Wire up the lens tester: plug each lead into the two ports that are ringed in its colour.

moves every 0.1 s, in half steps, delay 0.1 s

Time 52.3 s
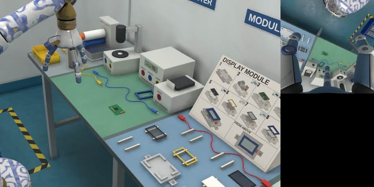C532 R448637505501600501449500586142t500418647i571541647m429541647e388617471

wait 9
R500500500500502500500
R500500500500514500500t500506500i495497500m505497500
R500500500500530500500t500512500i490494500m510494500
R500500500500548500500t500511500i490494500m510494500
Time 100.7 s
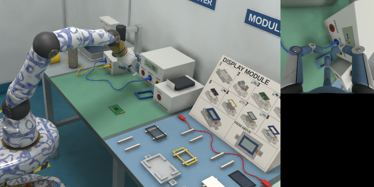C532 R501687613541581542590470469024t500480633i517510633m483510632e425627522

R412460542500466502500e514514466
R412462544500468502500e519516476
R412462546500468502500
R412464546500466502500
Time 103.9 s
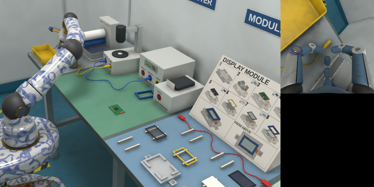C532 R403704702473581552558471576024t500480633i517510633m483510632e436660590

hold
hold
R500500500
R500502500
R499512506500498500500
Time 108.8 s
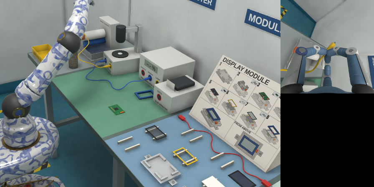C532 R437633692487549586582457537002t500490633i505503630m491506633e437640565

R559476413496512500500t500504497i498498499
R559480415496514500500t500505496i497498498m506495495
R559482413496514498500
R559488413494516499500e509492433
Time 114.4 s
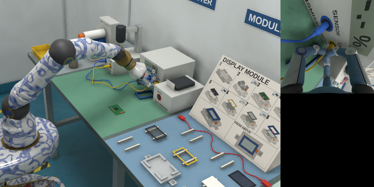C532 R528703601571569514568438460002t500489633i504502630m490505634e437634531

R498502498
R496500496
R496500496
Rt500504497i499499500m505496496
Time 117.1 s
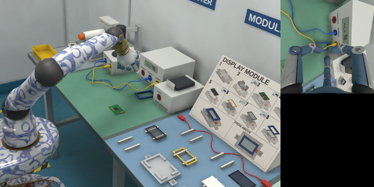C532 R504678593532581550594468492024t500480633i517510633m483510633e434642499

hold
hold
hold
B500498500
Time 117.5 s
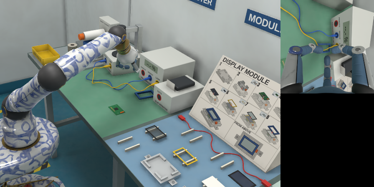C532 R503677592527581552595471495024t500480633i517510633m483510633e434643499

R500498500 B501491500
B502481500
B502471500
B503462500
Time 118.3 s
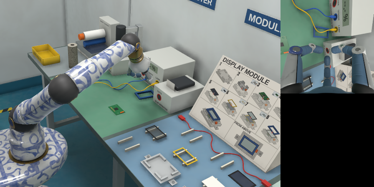C532 R520676568527581552595471495024t500480633i517510633m483510633e452643474

B504442500
B504444501
B505447501
B504451500
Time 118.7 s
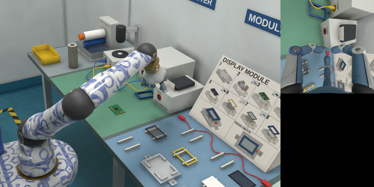C532 R534676548527581552596471496024t500480633i517510633m483510633e466643454

B503458500
B503465500
B502475500
B501484500
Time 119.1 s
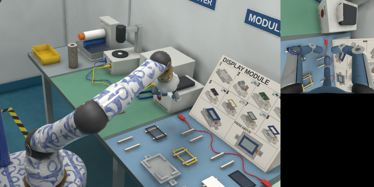C532 R544676535527581552596471495024t500480633i517510633m483510633e475643441

hold
hold
hold
hold
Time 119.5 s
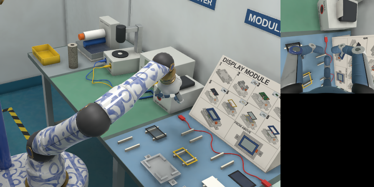C532 R544676534527581552596471496024t500480633i517510633m483510633e476643440

hold
hold
R506504501500494500500
R512510503500486500500
R518516502500478500500
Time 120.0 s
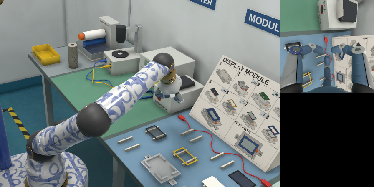C532 R545677534525581553596471499024t500480633i517510633m483510633e479645440

R523520504500472500500
R527524505500468500500
R529528507500464500500
R531528507500464500500e557562528
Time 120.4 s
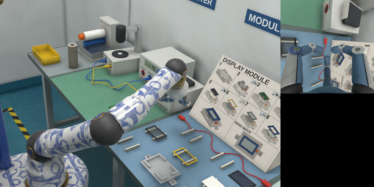C532 R550682535513581557593471520024t500480633i517510633m483510633e490655443

R531532507500464500500e556562536
R531540509500466500500e547554543
R530548515500468498500e543554548
R528558517498472498500e539558546
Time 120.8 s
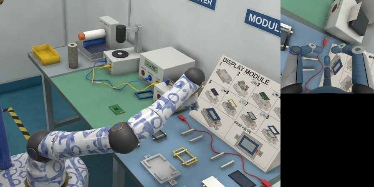C532 R556690537497581559584471545024t500480633i517510633m483510633e501669452

R524562518498480500500e535558542
R516550516500486500500e528564533
R511536511500490498500e523564528
R507518505e514542519
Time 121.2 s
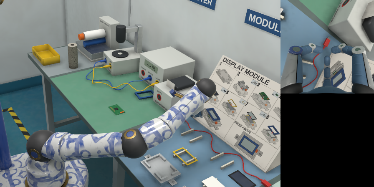C532 R561702540488581558576471557024t500480633i517510633m483510633e508683460

R502506502
hold
hold
R501512508500504502500
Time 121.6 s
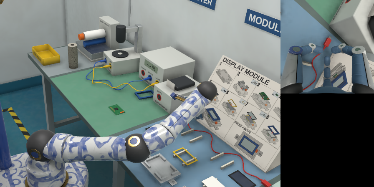C532 R561704541488581557576471558024t500480633i517510633m483510633e508685461

R502526516500506502500
R500532518500506500500
R500530516
R500526514500502500500
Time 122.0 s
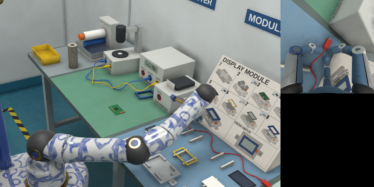C532 R561709544489581558578471555024t500480633i517510633m483510633e509688461

R499520512500502500500t500504500i498498500m503499500
R499510506t500506500i496497500m505497500
R498506502i496497500
Rt500504501i495497500m505497500
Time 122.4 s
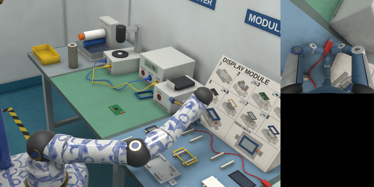C532 R561713546490581558579471555017t500484632i515508633m486508633e509690461

R502506500t500504501i495497500m505497500
R502508500t500504500
Rt500502500i495497500m505497500
Ri499500499m501499499
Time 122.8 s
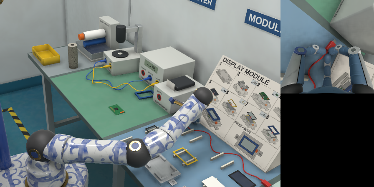C532 R561713546490581557579471555007t500489633i511506633m491506633e509690460

R500508502t500502499i496498498m503497497
Rt500504497i494497496m505496495
R500506502t500503498m505496496
R500498500t500504498i493497497
R502488500m506496496
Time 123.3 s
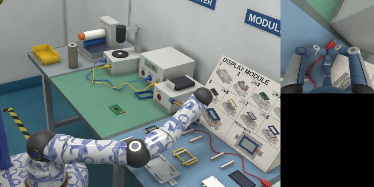C532 R561713546490581557579471555003t500490632i508504630m492506633e509690460

R504474498t500503498i497498499m505496496
R505464493i499499500m504496497
R505466491
R505472491
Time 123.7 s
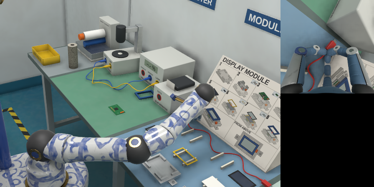C532 R562707545490581558579471555002t500490633i506503630m492506633e509686462

R503482494t500503498
hold
hold
hold
R502482502504502502500
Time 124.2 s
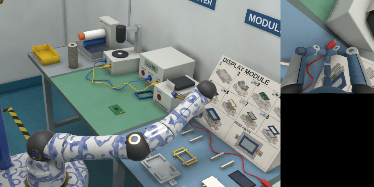C532 R563704544490581558579471555002t500490633i506503630m492505633e508684463

R504462502510502501500
R504442502514504500500
R506428503518506502500
R505412513523506504500
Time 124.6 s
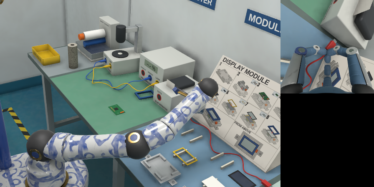C532 R564694544491576564580467550002t500490633i506503630m492505633e508681464

R500404522523506504500
R490404537522506502500
R483412550522506500500t500504498i498499499m505496496
R476418559522506500500i497499499
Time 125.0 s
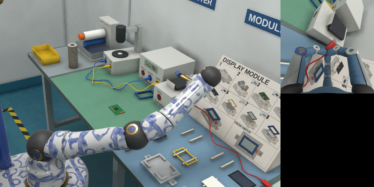C532 R563673551492564577583461540002t500490633i506503630m492505633e507674469

R473420563520506502500t500505497i497499498m506496495
R471422566520506502500
R471422566520506500500i497498498m506495495
R473422565520506500500
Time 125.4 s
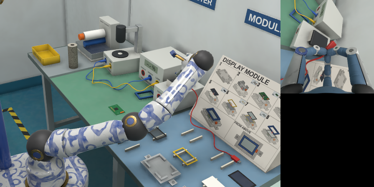C532 R557656565496552585585457531001t500490633i506503630m492506633e505669474

R471422566520506500500
R467424566520506500500
R463426562518506500500
R448432560516506500500
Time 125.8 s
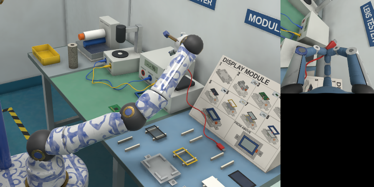C532 R550638580499539592586453521001t500490633i506503630m492506633e503664481

R434440556512506501500
R420454543508504501500
R407470532502504502500
R399488517496504500500
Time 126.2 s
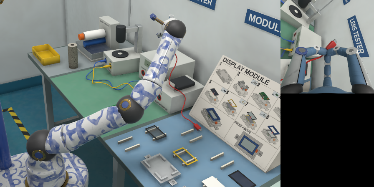C532 R534626592503533594587453514001t500490633i506503630m492506633e500659479

R394502507492502501500
R395514499490500501500
R395520495486500502500
R396520491486500502500
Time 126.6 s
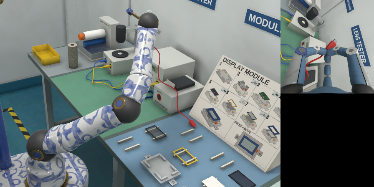C532 R511628593505539592588454515001t500490633i506503630m492506633e496652471

R394522491486500502500
R394522491484500502500
R395522493484500502500
R397524495484502502500
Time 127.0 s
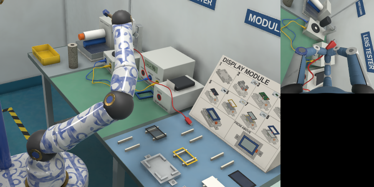C532 R488633591506549587588457518001t500490633i506503630m492506633e489644467

R401530497484506502500
R412546504482512504500e446450506
R431558512483520506500
R464566520483528508500
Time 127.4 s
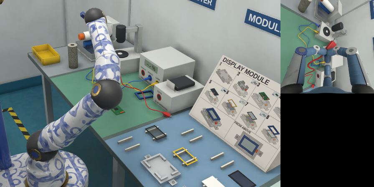C532 R468642591511559580591461516001t500490633i506503630m492506633e478633468

R499570528487532507500
R526570531491534507500
R538568532491534509500
R544568533493536509500
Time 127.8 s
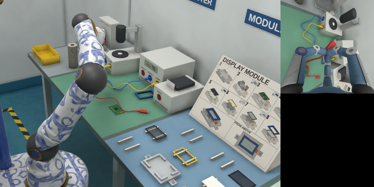C532 R469658597526567569594467496001t500490633i506503630m492506633e468626476

R546566533493536507500e454480555
R546564531492536505500
R546564533493536507500
R546564535495534507500
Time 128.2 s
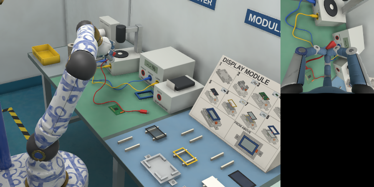C532 R479673604540573556592471472001t500490633i506503630m492506633e461624490

R546566535495534507500
R546568535493536507500
R546568535492536505500
R548568537492532505500
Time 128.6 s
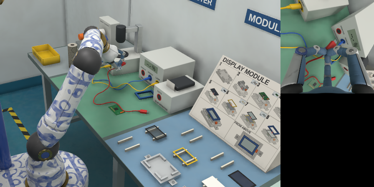C532 R490687611548578540583475449001t500490633i506503630m492506633e466632508

R548564537494528505500
R546554535496518502500
R541540530498508500500
R532526521
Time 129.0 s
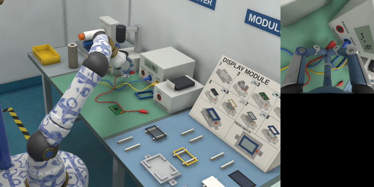C532 R500700619552581528573475437001t500490633i506503630m492506633e470643521

R520516514
R511508507t500504497i498499499m505496496
Rt500503498i498500500m504496497
hold
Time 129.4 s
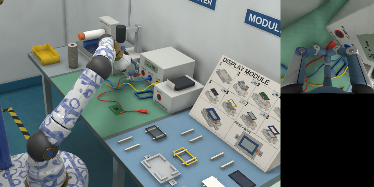C532 R504703621552581527573475436001t500490633i506503630m492506633e471645523

hold
R509498509500498500500i498499499
R518498516498496500500
R518500516
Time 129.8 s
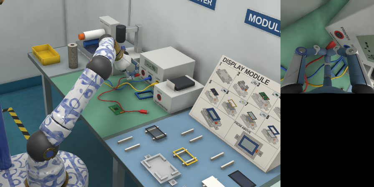C532 R505703623552581528573475437001t500490633i506503631m492506633e472647525

R513498511
R511498507
R509498507
R507500505
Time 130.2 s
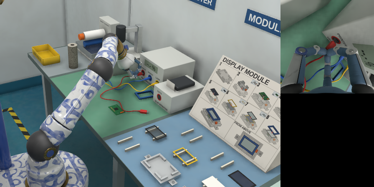C532 R508703625551581527574474438001t500490633i506503631m492505633e472649527

R504500502t500504497m506496496
Rt500505497
Ri497499498m507496495
R504500502
